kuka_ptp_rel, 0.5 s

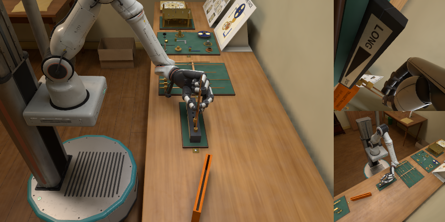R joints -12 31 123 -143 101 35, 608 -167 134, -3 -100 6, 100 -3 4, 0, tips 20 56 177, 33 75 178, 8 76 178, -15 61 79, -31 59 72. Torso joints 430. Base. Camera 497 -870 743, 0 74 -67, 100 1 1

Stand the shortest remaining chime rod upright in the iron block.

PTP_REL {A1 0.15, A2 0.70, A3 -0.23, A4 -0.25, A5 0.16, A6 0.39}
